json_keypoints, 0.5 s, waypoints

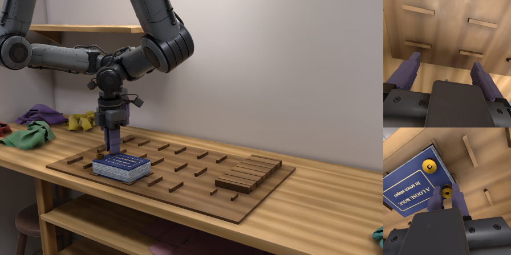R 163 116 72, 1 0 -100, -13 99 0, 19. L 243 310 91, 0 0 -100, -89 -45 0, 94. Base. Camera -214 -990 452, 49 83 -27, 86 -51 0
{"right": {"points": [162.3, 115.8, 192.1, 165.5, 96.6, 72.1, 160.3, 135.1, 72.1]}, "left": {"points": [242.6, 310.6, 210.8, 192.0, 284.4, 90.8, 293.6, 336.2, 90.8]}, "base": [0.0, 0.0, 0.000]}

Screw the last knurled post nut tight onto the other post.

{"right": {"points": [162.4, 116.2, 192.1, 155.0, 102.7, 72.1, 170.8, 129.1, 72.1]}, "left": {"points": [242.4, 310.6, 210.8, 191.9, 284.4, 90.8, 293.4, 336.2, 90.8]}, "base": [-0.2, -0.2, 0.000]}
